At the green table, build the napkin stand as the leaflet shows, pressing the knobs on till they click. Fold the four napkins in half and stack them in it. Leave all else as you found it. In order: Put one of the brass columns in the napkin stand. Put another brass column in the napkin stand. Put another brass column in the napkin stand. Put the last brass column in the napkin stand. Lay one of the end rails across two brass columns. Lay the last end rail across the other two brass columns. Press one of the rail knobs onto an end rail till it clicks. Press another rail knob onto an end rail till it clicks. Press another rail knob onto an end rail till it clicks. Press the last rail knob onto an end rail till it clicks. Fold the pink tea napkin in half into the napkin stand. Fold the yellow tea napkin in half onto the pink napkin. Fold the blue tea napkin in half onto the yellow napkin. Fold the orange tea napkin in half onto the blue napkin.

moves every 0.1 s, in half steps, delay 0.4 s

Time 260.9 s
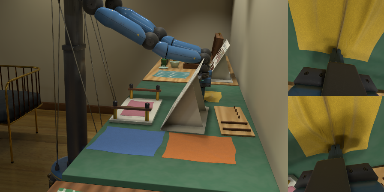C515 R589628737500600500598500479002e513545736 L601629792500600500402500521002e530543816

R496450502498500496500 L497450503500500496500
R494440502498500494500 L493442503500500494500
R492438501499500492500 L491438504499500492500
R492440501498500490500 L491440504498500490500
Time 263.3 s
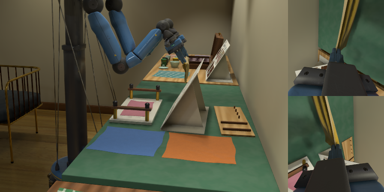C515 R561574742557582490580442486002e470581740 L571573797557581489420558514002e486582827

L500500500
hold
hold
hold
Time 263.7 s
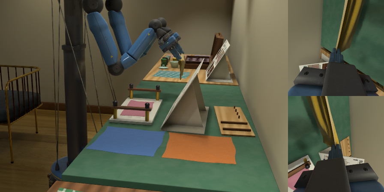C515 R556571743562578490577437486002e466583740 L566571798562578489423563513002e481584828

hold
hold
hold
hold
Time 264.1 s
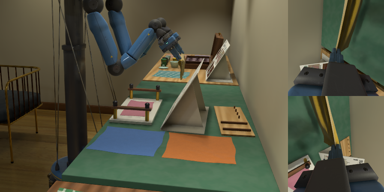C515 R556571742562578490577438486002e466583740 L566571798562578489423563513002e481584828

hold
hold
hold
hold
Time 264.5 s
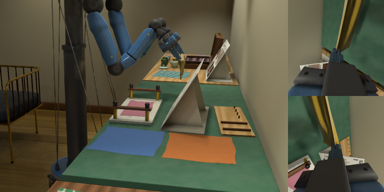C515 R556571742562578490577438486002e466583740 L566571798562578489423563513002e481584828

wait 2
B499498500
B498494500
B496488500
B494482500
